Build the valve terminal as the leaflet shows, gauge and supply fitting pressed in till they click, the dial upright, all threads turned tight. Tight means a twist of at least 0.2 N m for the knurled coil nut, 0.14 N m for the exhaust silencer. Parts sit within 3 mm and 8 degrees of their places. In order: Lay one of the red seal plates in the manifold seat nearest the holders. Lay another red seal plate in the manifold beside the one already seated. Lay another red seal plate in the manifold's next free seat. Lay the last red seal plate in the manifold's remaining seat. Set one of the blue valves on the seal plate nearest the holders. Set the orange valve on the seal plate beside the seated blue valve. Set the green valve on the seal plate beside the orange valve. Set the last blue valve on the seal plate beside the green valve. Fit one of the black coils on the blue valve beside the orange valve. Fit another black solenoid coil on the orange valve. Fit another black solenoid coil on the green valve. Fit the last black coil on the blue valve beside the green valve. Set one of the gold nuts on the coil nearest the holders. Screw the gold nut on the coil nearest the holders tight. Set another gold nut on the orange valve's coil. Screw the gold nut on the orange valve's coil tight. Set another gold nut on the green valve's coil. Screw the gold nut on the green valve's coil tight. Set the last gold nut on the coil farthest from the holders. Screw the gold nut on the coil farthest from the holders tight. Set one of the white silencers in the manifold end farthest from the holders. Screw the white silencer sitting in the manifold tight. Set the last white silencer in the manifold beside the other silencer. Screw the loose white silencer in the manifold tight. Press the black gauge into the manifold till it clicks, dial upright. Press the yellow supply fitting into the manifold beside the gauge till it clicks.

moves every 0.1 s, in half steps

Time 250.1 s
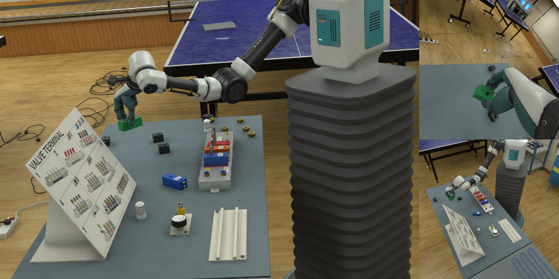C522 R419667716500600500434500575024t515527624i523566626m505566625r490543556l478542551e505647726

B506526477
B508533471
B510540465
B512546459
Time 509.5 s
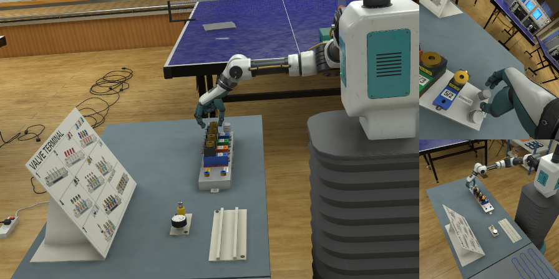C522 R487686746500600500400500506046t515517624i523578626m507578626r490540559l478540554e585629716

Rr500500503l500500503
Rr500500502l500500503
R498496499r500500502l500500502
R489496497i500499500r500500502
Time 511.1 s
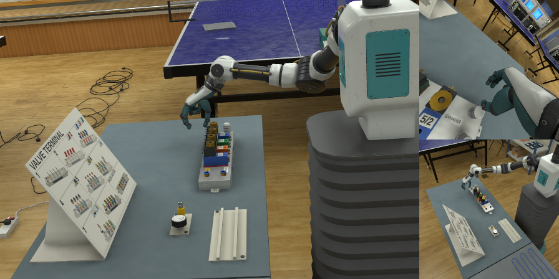C522 R475686748500600500400500506039t514525624i523579626m507579625r490540566l479540559e570638708

R523494502t499494500
R523494494t501491501
R524498487t503488502
R518500483t505486502
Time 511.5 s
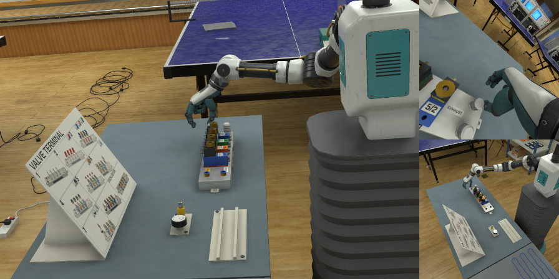C522 R479686748499600501400499505039t508525623i523579626m507579625r490540566l479540559e576635711

R512500476t508485502
R503498472t511488501
R493496475t513494501
R483496482t509500500
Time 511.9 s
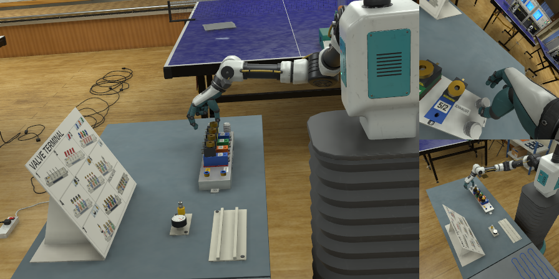C522 R481686744500600500400500505057t516507624i523579626m507579625r490540566l479540559e578636711

R477498492t505503500
R478498502t501505500
R481496507t498507500
R487496512t495509500
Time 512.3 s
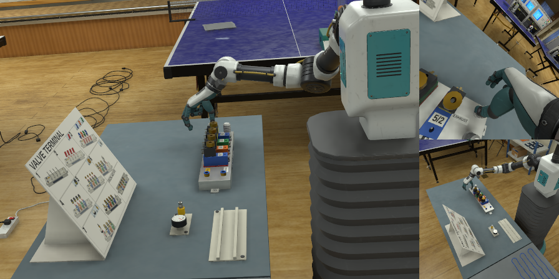C522 R476686744500600499400500506058t524506624i523579626m507579625r490540566l479540559e572639708

R494496516t493510500
R504496522t491509500
R512498522t488505500
R521498517t486500500
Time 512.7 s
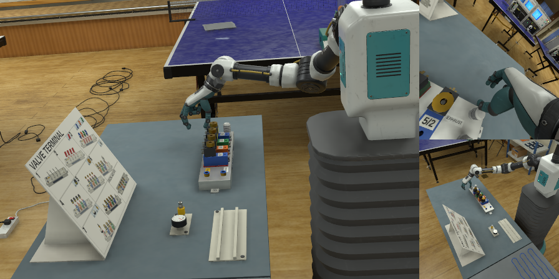C522 R475686747499600499400499506042t523522624i523579626m507579625r490540566l479540559e569638708

R527500509t486495500
R531500500t489490500
R528500490t494486501
R520500482t500485501
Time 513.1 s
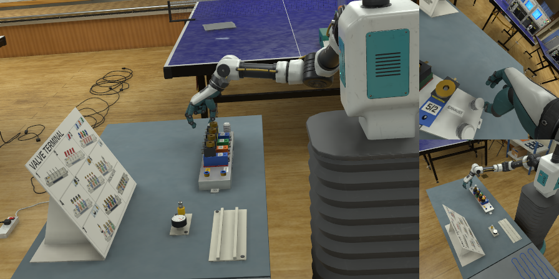C522 R480686748500600500400500506044t506520623i523579626m507579625r490540566l479540559e576636711

R510498477t504489501
R500496477t506494501
R491494482t508499501
R484496486t507502500
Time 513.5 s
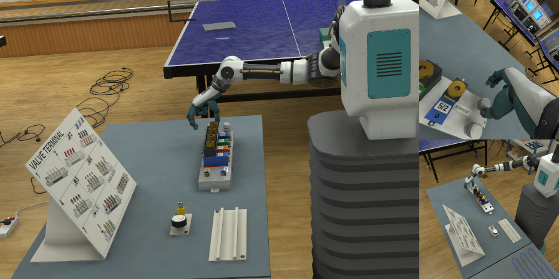C522 R480686744500600500400500506058t510506624i523579626m507579625r490540566l479540559e578636711

R479496491t507506500
R477496498t506510500
R476496504t504514500
R481496513t499517500
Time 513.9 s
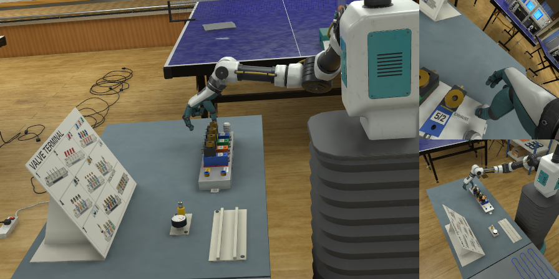C522 R477686743500600499400500506061t522503624i523579626m507579625r490540566l479540559e572639708

R489496520t495518500
R500496523t492516500
R512498522t489508499
R521498515t491501500
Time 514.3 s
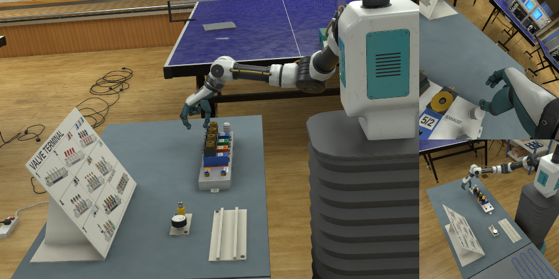C522 R475686747500600499400500506041t519523624i523579626m507579625r490540566l479540559e570638708

R526498505t493496500
R526496495t496492501
R524498487t499489501
R518498483t503485502
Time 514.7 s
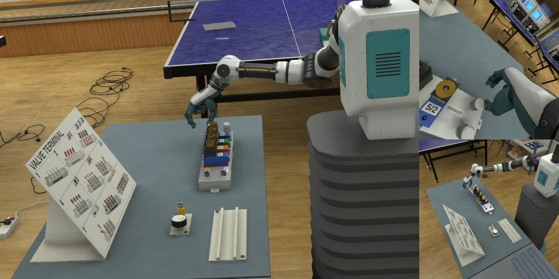C522 R479686748499600500400499506037t508527622i523579626m507579625r490540566l479540559e575636711

R513498478t506483502
R503498474t510484502
R493498475t514490501
R485496481t513498501
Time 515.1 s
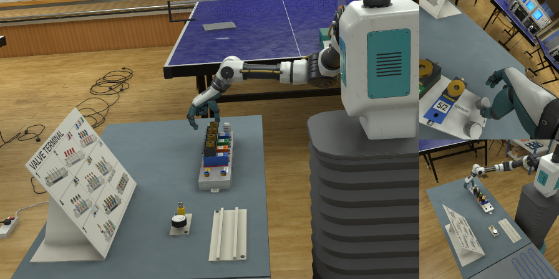C522 R481687745500600500400500505057t510507624i523579626m507579625r490540566l479540559e578636711

R479496491t509503500
R477498500t504506500
R479498508t500508500
R487496512t496509500
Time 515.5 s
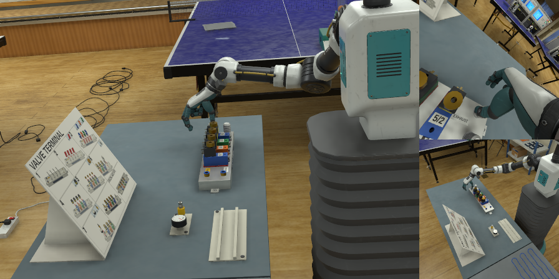C522 R476687744500600499400500506058t525506624i523579626m507579625r490540566l479540559e572639708

R494496516t494510500
R504496522t492509500
R512498522t490506500
R521498517t487501501
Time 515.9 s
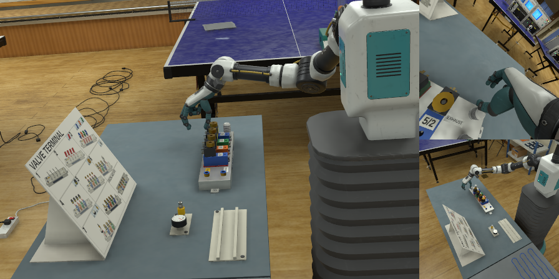C522 R475686747499600499400499506043t525521624i523579626m507579625r490540566l479540559e569638708

R527500509t485496501
R531500500t487490501
R529500492t490485501
R523500484t497481501
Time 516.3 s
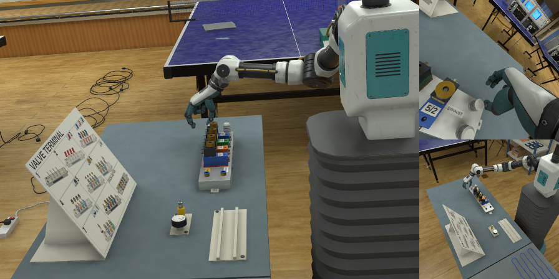C522 R479686748499600500400499506039t507525623i523579626m507579625r490540566l479540559e575636711

R519500478t502482501
R523498477t507489500
R529498484t507497500
R528502495t506504500
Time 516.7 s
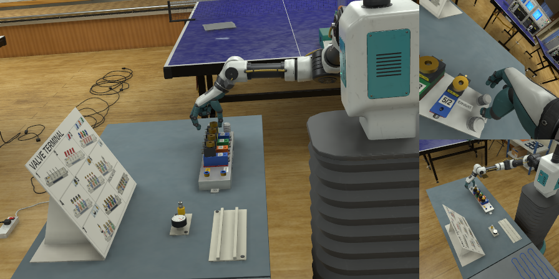C522 R484687744500600500400500506057t511508624i523579626m507579625r490540566l479540559e583633714

R520502505t504506501
Rt503504501
R506502500t502501501
Rt501499500
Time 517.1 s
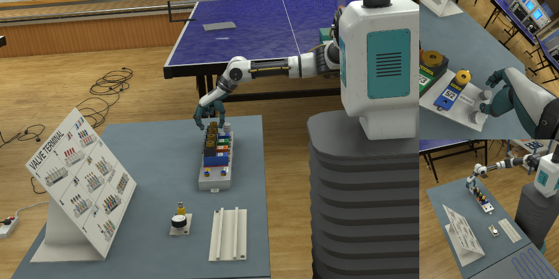C522 R486687745500600500400500506047t515517625i523579626m507579625r490540566l479540559e585631715

Rt501497500
R501498498500490500500t500504500i500495500m500495500
R502498499500466500500
R502498501502444499500t499504500i500494500m500495500
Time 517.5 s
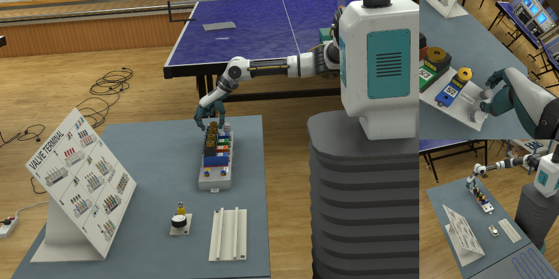C522 R487688745500600500400500495040t516520625i523575626m507576625r490540566l479540559e583630716

R500496500502432501500t499500500i500499500m500499500
R499496498501426502500t500505499i500497499m500498500r500500499
R499494496500430500500t500502500m500499500r500501500
R498494494502442499500t500508498i500495499m500496499r500501499l500500499
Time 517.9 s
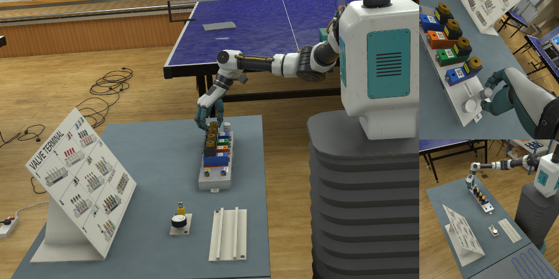C522 R487688746500600500412499452035t515523624i523572625m506574625r490540566l479540559e568631712

R501496498502452499500t500498500i500500501m500498500r500500501l500500501
R504496499502456499500
R503496495502466499500
R504496493500484500500
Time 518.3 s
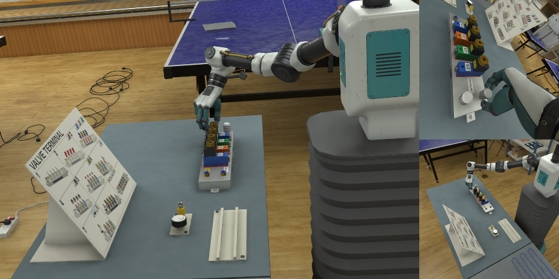C522 R486688746500600500437499423034t515523624i523572626m506571625r490540566l478539560e551626707

R505494495500496500500
hold
hold
Rt500511500i500486499m500489500
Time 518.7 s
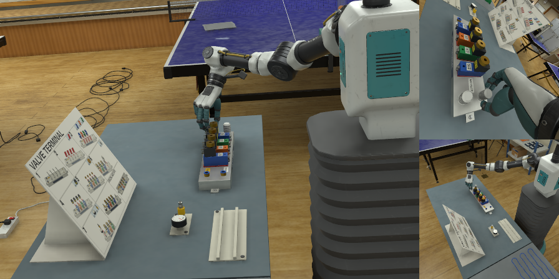C522 R486688746499600499438499421034t515522624i523572626m506571625r490540566l478539560e549625707

hold
Rt500511500i500493499m500489500
R505496497t500499500m499500500
Rt501512496i499493497m499496497r500500498l500500498
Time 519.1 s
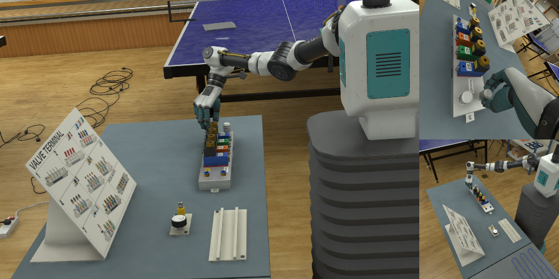C522 R486688745500600500438499421020t515529625i524564626m506563626r490540566l478539560e549625707

Rt502524491i498486496m499490495r500500497
Rt502523492m500489495l501500497
Rt502522492i497486496r500500497
R503496497502510499500i497486495m500489495r500500497l501501497
R504496499502528499500t502523491r500500497
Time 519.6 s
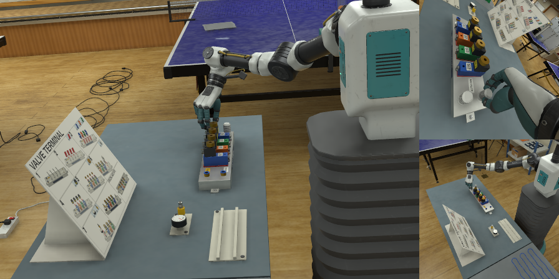C522 R486688746500600500436500423016t515531624i524563626m506562625r490540562l479540556e551627708

R505496497501540502500t503525490i497484494m499488495r500500497l500500498
R505498497501546502500t503528489i497483494m499486494r500500497l500500498
R503498497500548500500t504531487i497481493m499485493l500500498
R503498497498556501500m500485493r500501497l500501498
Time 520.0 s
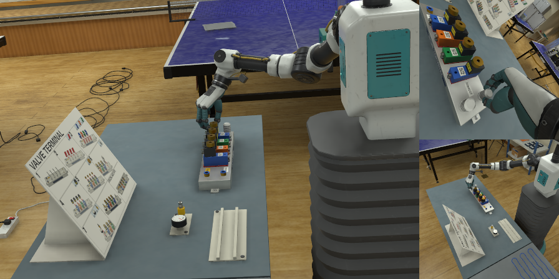C522 R487688745500600501415500447016t514531624i525562625m505562625r490540559l479540553e568631712

R503498497498564501500l500501498
R503498497500564500500
R503498495500542500500
Rt506531486r499502499l500501499
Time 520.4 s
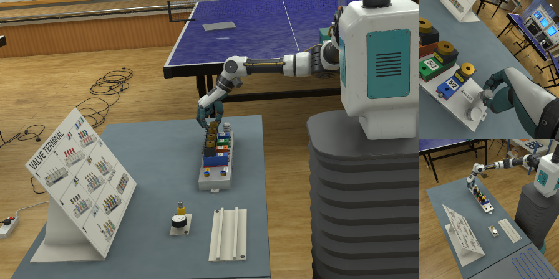C522 R486688745500600500401500485015t513531624i525561625m506562625r490541557l478541552e581631715

R503498497500504500500
hold
Rt508530487
R503498497500504500500
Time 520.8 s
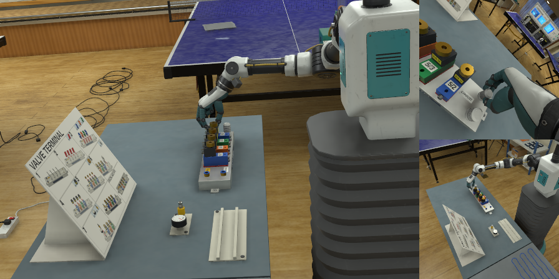C522 R487688745500600500401500487015t513532624i525561625m506563625r490542556l478542551e582630715

R503498497500528500500
R503498495500552500500
R503498495498564501500
R501498496498570501500
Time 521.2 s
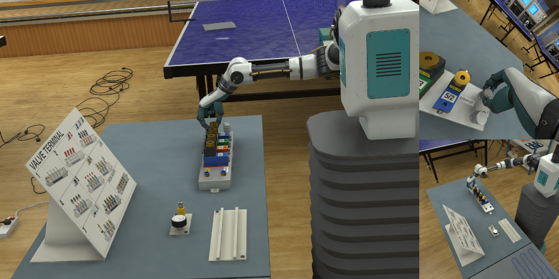C522 R487688745499600500402499518015t514531624i526561626m506562625r490542556l478542551e586632715

R501498496500560500500
R501498496500534500500
hold
Rt508531486i495481492
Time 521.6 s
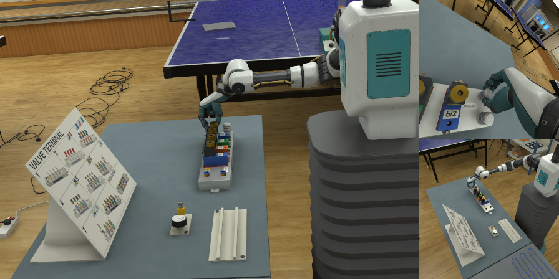C522 R487688745499600500410499544015t514531624i526561626m506562625r490542556l478542551e586637711

hold
R501498496500514500500
R501498496500546500500
R499498496499570498500
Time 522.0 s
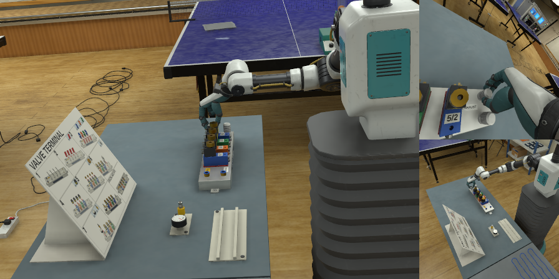C522 R487688745499600500414499552016t516531624i525562626m506562625r490542556l478542551e585640709

R499498496498578499500
R498496494498566501500
R498496494500536500500
hold
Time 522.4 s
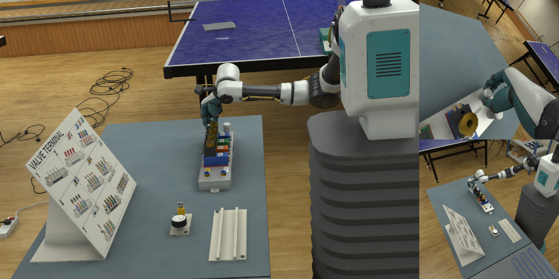C522 R487688745499600500450500587016t516531624i524562626m506562625r490542556l478542551e577649700

hold
R499498496500532500500t505530487
R497498497498566501500
R497498497498580501500
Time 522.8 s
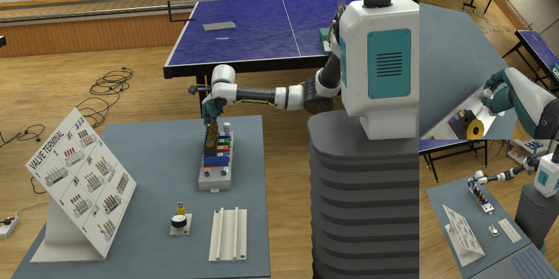C522 R487688745499600500465500594016t517531624i524562626m506562625r490542556l478542551e570652694

R497498497499574498500
R497496497499548498500
hold
R501496498
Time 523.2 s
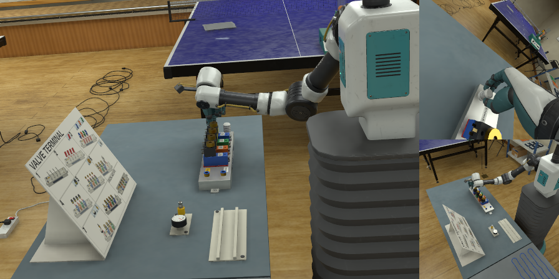C522 R486688745500600500507500600015t512531624i524561625m506563625r490542556l478542551e558653688

Rt510531486
R501496498500506500500
R499496498500528500500
R499496498500548500500
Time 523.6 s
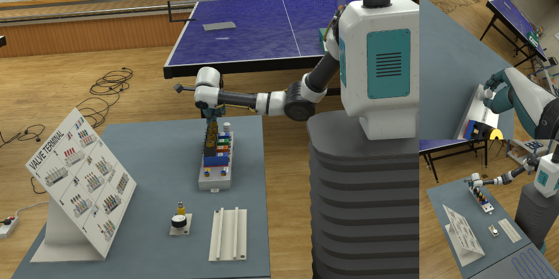C522 R486688745500600500515500599016t512531623i524561625m506563625r490542556l478542551e555652687

R499496498500536500500t512531486
R501496498
hold
R503496497498502501500t515531486
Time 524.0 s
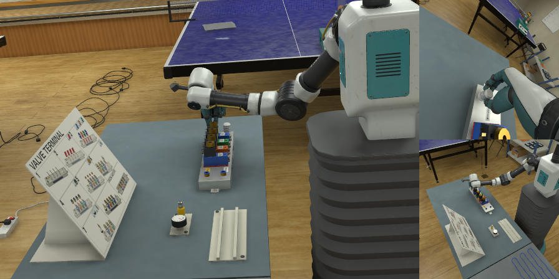C522 R486688745500600500530500595015t510531623i524560625m506563625r490542556l478542551e551651685

hold
R501496498500502500500
hold
R501496498500506500500t516532486m499484493
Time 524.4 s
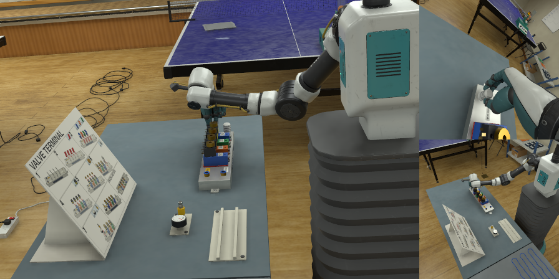C522 R486688745500600500531500595015t511531623i525560625m506563625r490542556l478542551e551650685

R501496498500528500500
R501496498500548500500
R501496498500538500500
R501496498
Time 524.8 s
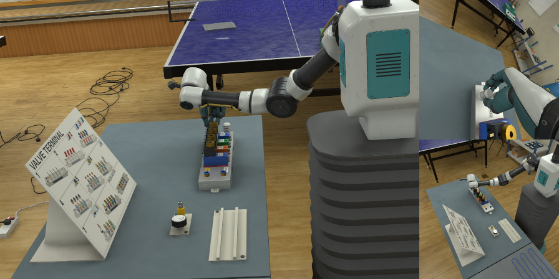C522 R486688745500600500552500585015t512531624i525560625m506563625r490542556l478542551e543647683

Rt516532485i496481492
hold
R501496498500504500500
R501496498500518500500
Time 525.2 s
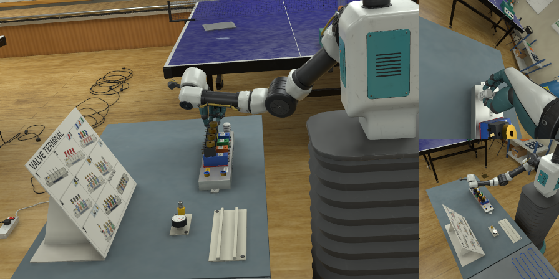C522 R486688745500600500553500585015t513531624i526559625m506563625r490542556l478542551e543646683

R502496499500530500500t516532485i494480491
R502496499500522500500
hold
Rt518532485i491480491
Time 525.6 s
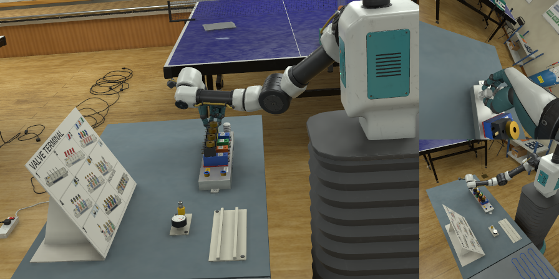C522 R486688745500600500564500577013t512532623i529558625m506562625r490542556l478542551e539643682

R500496500501502502500
hold
Rt509529486i498483492m501482491
Rt493507497i501490496m500488494
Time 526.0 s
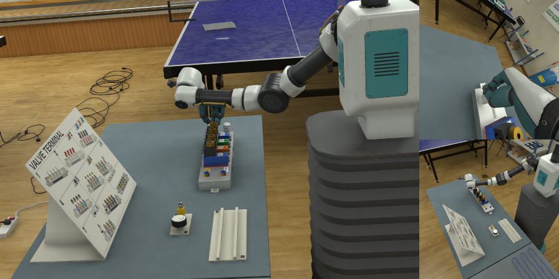C522 R486689748500600501565500576000t530557613i519552622m506558623r490542556l478542551e539643683

Rt491495503i502498498m500495497r500500502l500499501
Rt490479509i502510502m500506501r500499503l501498505
Rt489467511i503516502m500511501r500498508
Rt489467510i502516502m500510501r500499505
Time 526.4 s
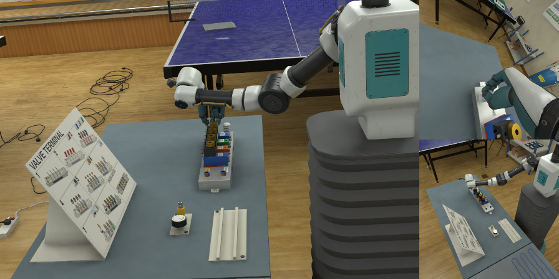C522 R485688746499600501565500576004t528545619i523562624m507566625r490541560l478540555e539643682

Rt487472506i501511501m500508501
Rt490489501i500504500m500504500r500500502l500500502
Rt495498500m500501500
R502494501t499503500i500499500m500499500r500500502
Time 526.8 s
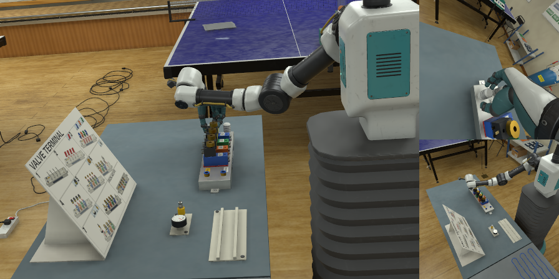C522 R486688745500600500565500576038t514519624i524572625m506573625r490541564l478540557e539643682

R502486499r500500502l500500501
R501480498m500499500l500500501
R501478498
R503478497
